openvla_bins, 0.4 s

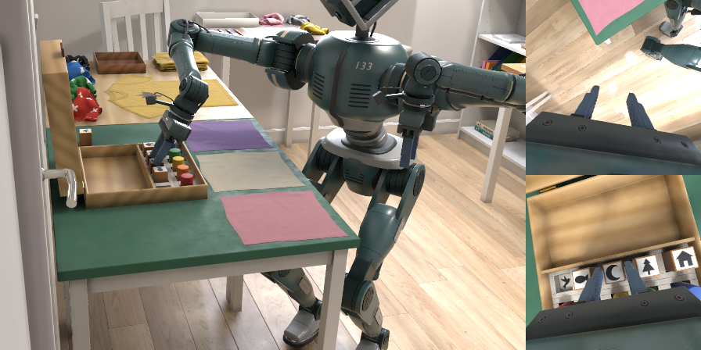R -284 -47 1796, -50 84 21, -30 -40 86, 40. L 329 -39 1534, -6 91 41, 42 -35 84, 50. Base. Camera 1525, 6 -91 -41

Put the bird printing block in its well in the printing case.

113 92 135 131 104 112 99 128 128 128 128 128 128 115 128 128 128
